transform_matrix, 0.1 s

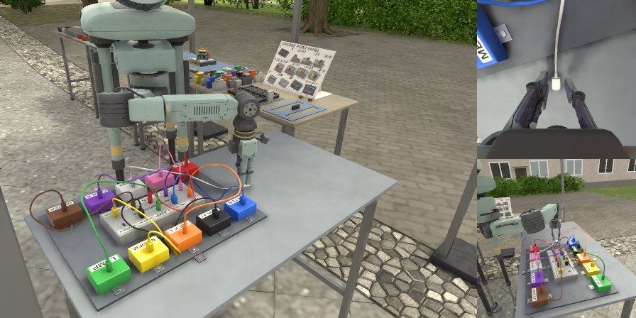R 591 224 45, 0 0 -100, -100 -6 0, 30. Base. Camera 1501 -171 628, -82 34 -46, 37 93 3
matrix: 0.057 -0.998 -0.001 0.591 -0.998 -0.057 -0.005 0.224 0.005 0.001 -1.000 0.045; gripper: 0.030
base: 0.000 0.000 0.000

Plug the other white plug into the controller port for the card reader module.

matrix: 0.072 -0.997 0.000 0.592 -0.997 -0.072 -0.001 0.223 0.001 0.000 -1.000 0.026
